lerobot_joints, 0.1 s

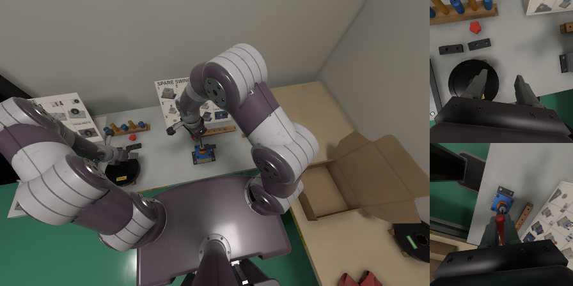R joints -32 17 30 100 -1 33 91, 370 0 268, 0 -1 -100, 85 52 0, 17. L joints 35 24 44 102 98 19 28, 395 335 172, 36 -14 -92, -35 -94 1, 60. Torso joints 903. Base. Camera 5 -11 899, 45 -9 -89, -20 -98 0
{"right_j1.pos": -31.5, "right_j2.pos": 16.8, "right_j3.pos": 30.2, "right_j4.pos": 100.3, "right_j5.pos": -1.0, "right_j6.pos": 32.7, "right_j7.pos": 90.8, "right_grip.pos": 18, "left_j1.pos": 34.9, "left_j2.pos": 24.0, "left_j3.pos": 43.9, "left_j4.pos": 101.6, "left_j5.pos": 97.9, "left_j6.pos": 18.9, "left_j7.pos": 28.4, "left_grip.pos": 64, "t1.pos": 903.2, "forward.pos": 0.0, "left.pos": 0.0, "turn_left.pos": 0.0}

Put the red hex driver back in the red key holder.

{"right_j1.pos": -31.3, "right_j2.pos": 16.1, "right_j3.pos": 29.8, "right_j4.pos": 100.6, "right_j5.pos": -1.0, "right_j6.pos": 33.7, "right_j7.pos": 90.0, "right_grip.pos": 0, "left_j1.pos": 34.8, "left_j2.pos": 24.0, "left_j3.pos": 43.9, "left_j4.pos": 101.6, "left_j5.pos": 97.9, "left_j6.pos": 18.9, "left_j7.pos": 28.4, "left_grip.pos": 64, "t1.pos": 903.2, "forward.pos": 0.0, "left.pos": -0.2, "turn_left.pos": 0.0}
